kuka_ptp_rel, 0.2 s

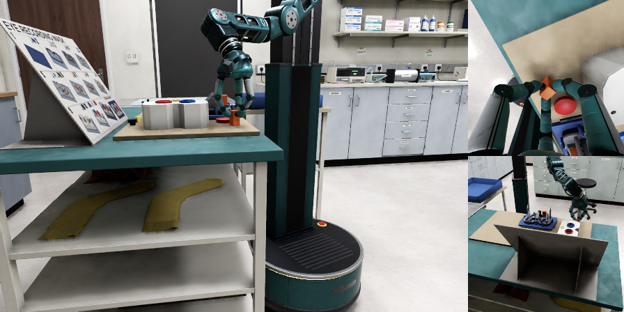R joints 79 45 45 39 -97 84, 250 -493 911, -1 0 -100, -94 -35 0, 23, tips 0 -19 151, 18 10 151, -18 10 152. Torso joints 755. Base. Camera 1011 -905 1014, -85 45 -26, 47 88 -1

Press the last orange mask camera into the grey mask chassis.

PTP_REL {A1 0.08, A2 -1.21, A3 3.27, A4 0.21, A5 -1.18, A6 1.84}
GRIP(8.6)
